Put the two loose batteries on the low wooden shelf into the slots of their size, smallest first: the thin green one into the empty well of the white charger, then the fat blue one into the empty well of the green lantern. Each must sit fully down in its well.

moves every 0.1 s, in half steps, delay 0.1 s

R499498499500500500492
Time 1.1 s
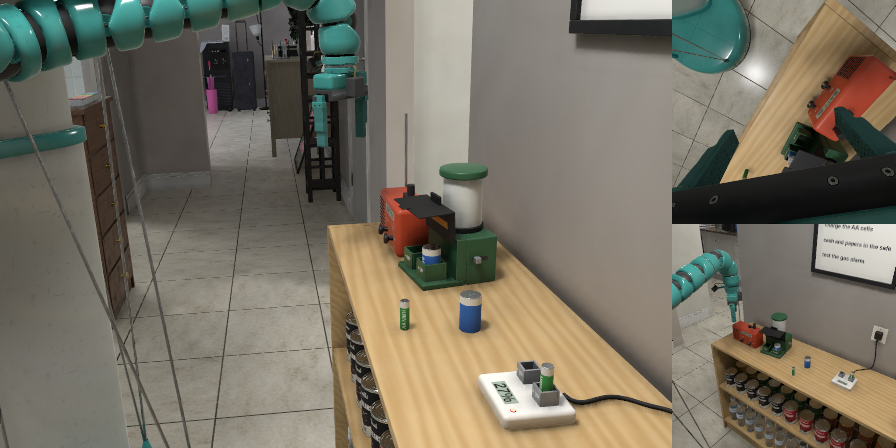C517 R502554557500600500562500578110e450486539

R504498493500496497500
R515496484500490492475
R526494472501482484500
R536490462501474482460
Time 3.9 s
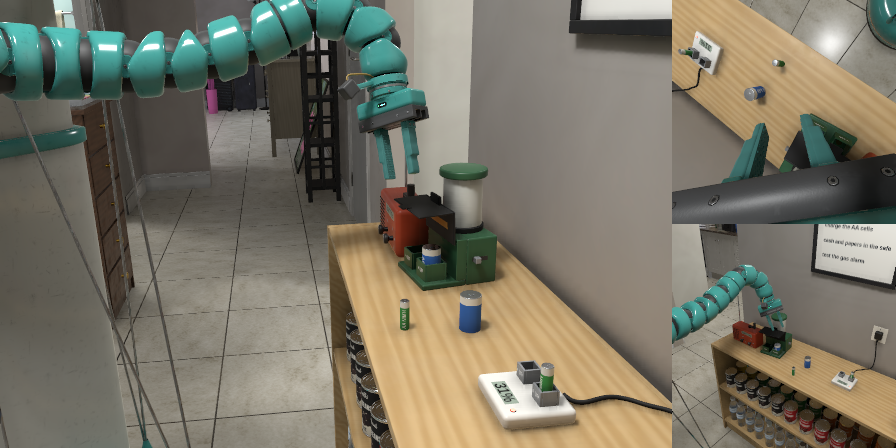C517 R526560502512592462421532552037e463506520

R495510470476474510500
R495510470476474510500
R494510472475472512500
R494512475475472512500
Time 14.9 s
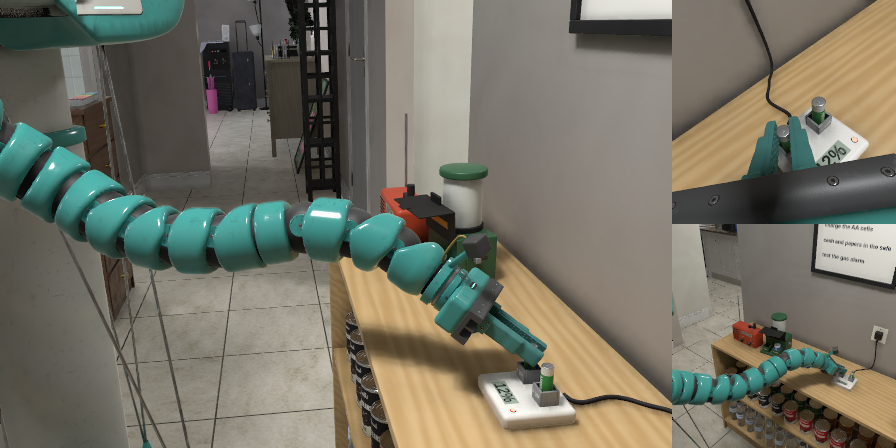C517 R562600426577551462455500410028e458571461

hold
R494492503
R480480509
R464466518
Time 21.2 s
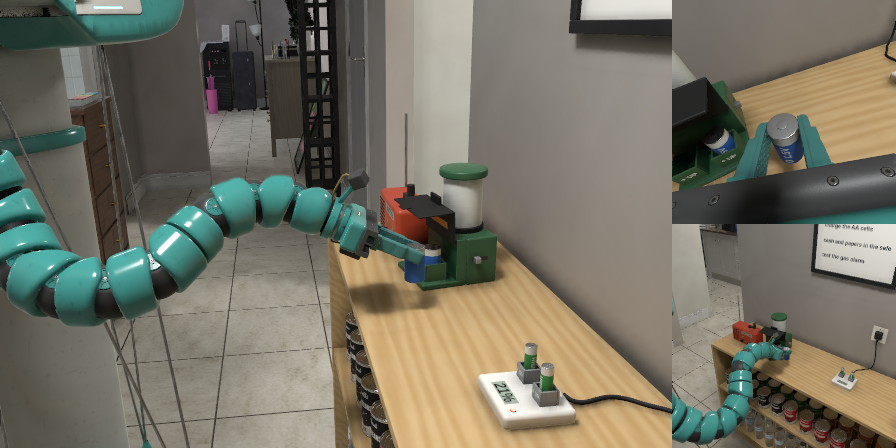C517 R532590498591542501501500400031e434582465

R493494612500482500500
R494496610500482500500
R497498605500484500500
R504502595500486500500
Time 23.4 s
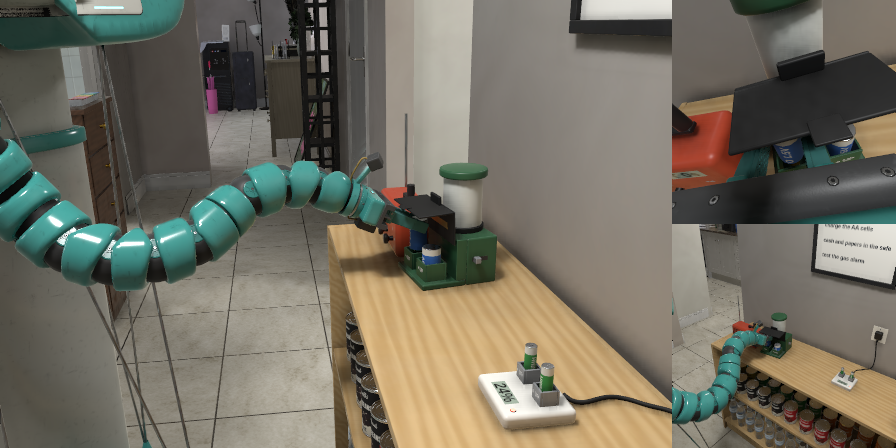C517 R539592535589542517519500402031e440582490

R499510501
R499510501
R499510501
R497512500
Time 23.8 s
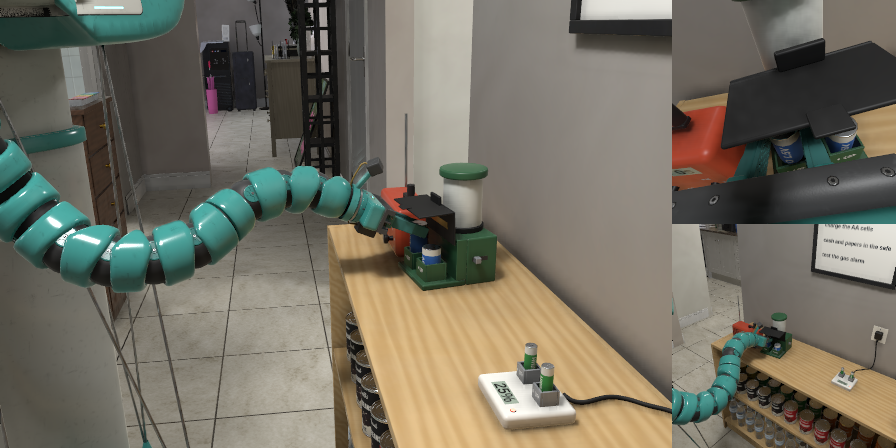C517 R539594535589542517519500402031e440583490

R497512500
R497510500
R497510500
R497510500
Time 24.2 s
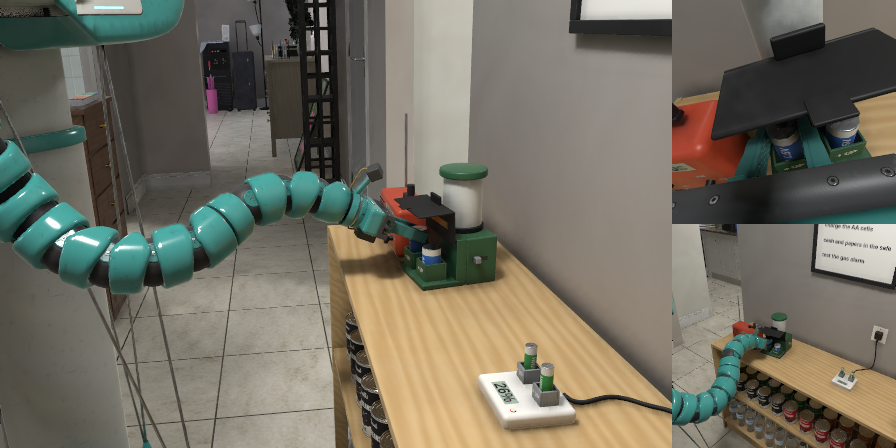C517 R539597535589542517519500402031e439584490

R499510501
R499510501
R499510501
R499510501
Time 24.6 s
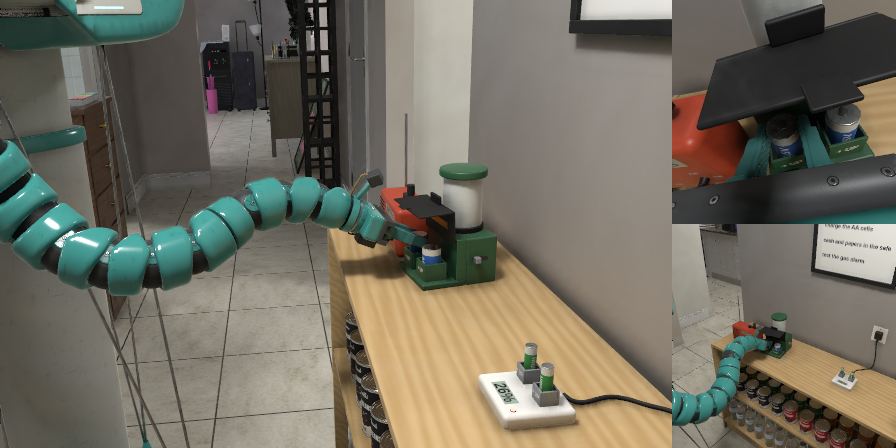C517 R539599535589542517518500402031e439586490

R499508501
hold
R499498501500500500500
hold
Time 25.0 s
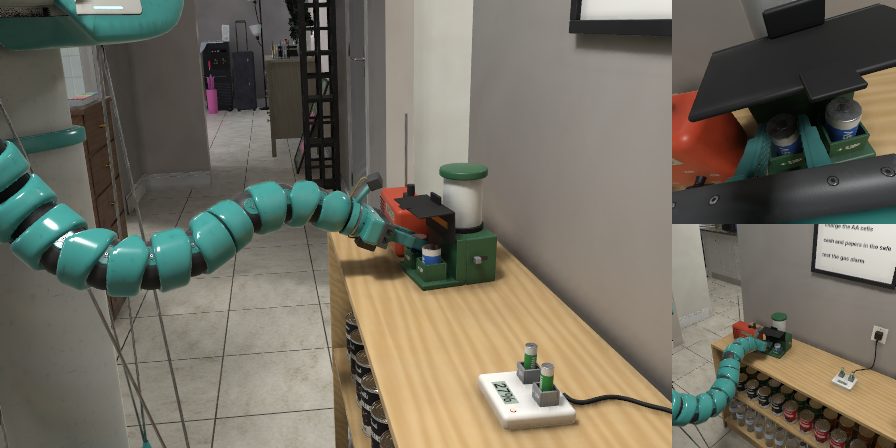C517 R539600535589541517519500402031e439586490

hold
hold
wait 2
R499498501500500500513
hold
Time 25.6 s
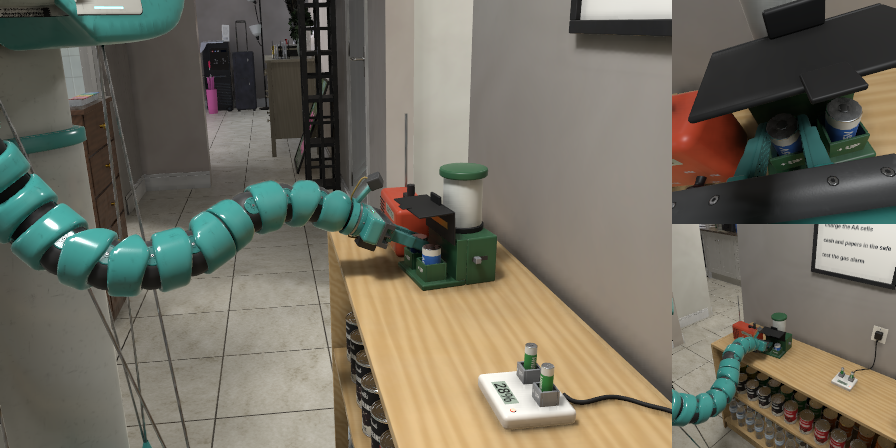C517 R539600535589542517518500402031e439586491

hold
hold
R497500500
R486494498
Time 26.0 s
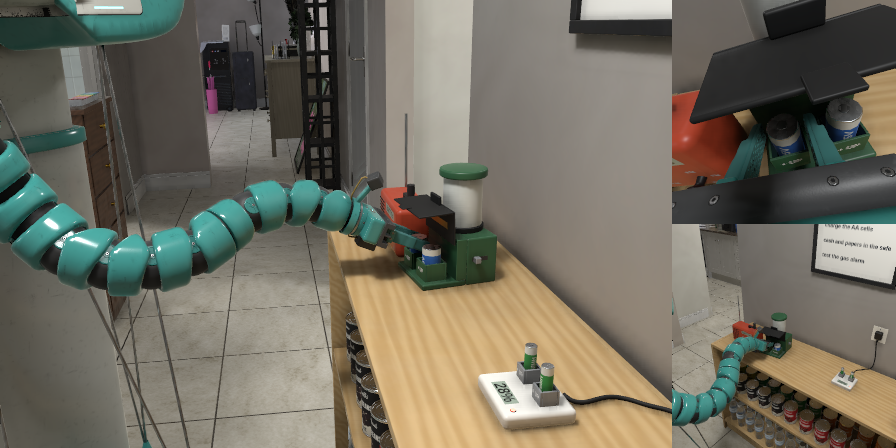C517 R539600535589542517518500402044e439586490

R467482494500500500511
R449468481
R438458466500500500514
R445454459
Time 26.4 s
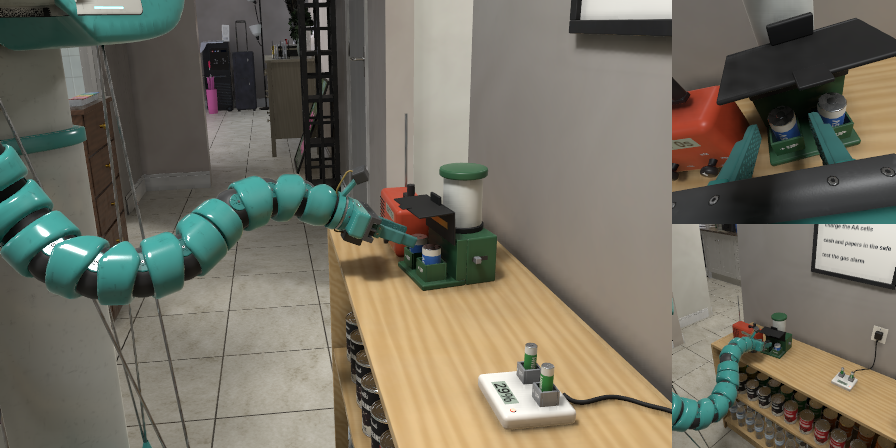C517 R529594531590541517519500402069e435585482

R461460457499500501506
R475468462
R484476476
R493488485
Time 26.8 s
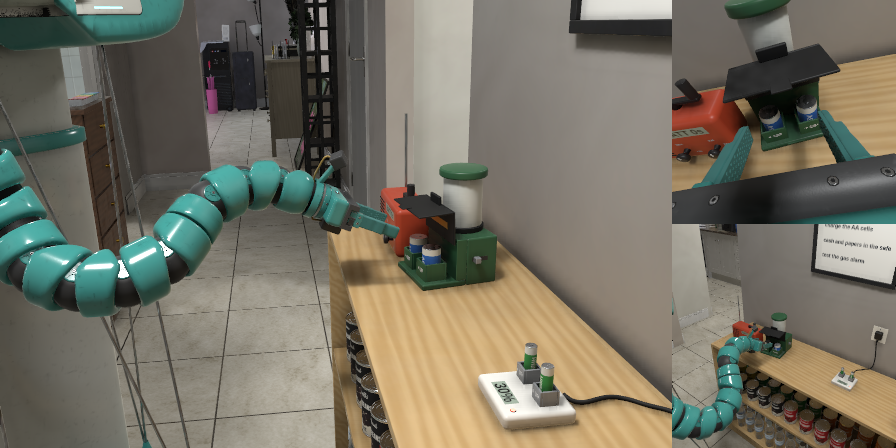C517 R522587524589542517519500402075e433582473

R497494494
hold
R499498501
hold
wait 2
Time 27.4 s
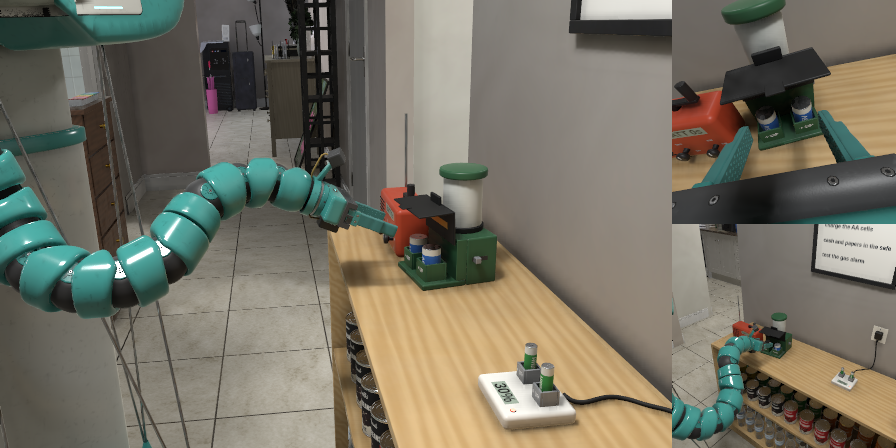C517 R522587523589542517519500402075e433582472

hold
hold
hold
hold
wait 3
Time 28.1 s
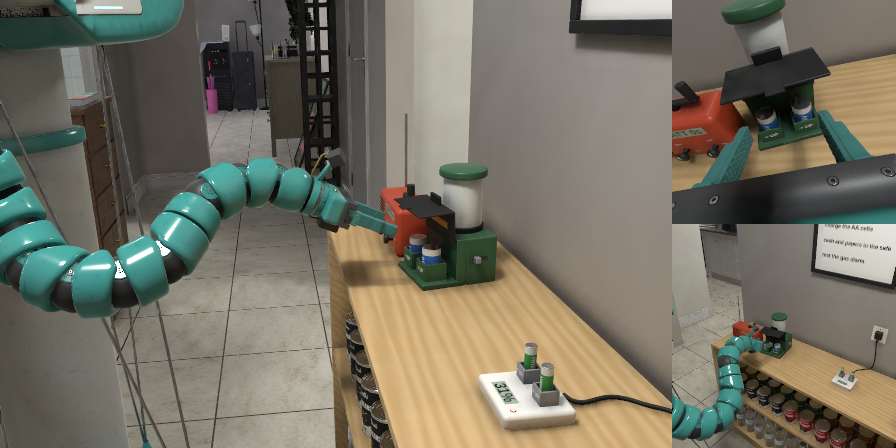C517 R522587523589542517519500402075e433582472

hold
hold
hold
hold
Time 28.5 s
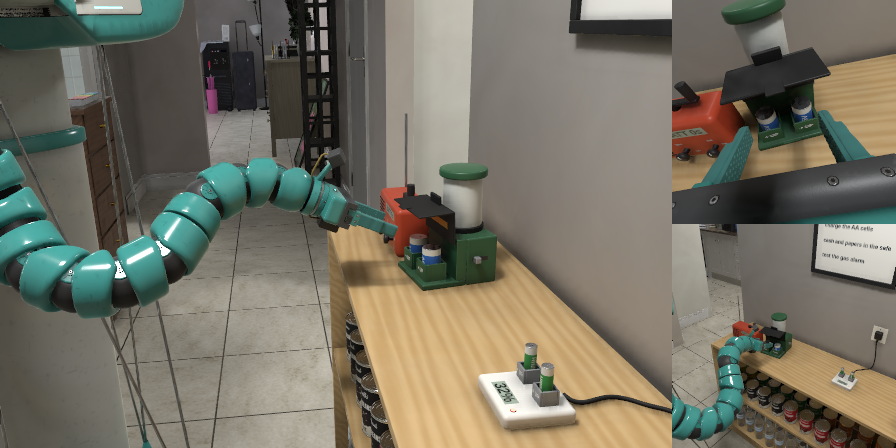C517 R522587523589542517519500402075e433582472

done
